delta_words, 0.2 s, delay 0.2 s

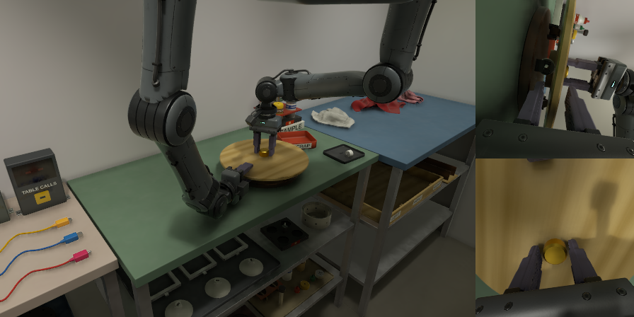R 93 492 1028, 0 100 -1, -90 0 43, 42. L 33 517 921, 48 3 88, 2 -100 3, 34. Base. Camera 569, 0 45 89, 100 -1 0

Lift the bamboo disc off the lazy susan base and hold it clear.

R left 1 cw 33 L right 0 B500500500
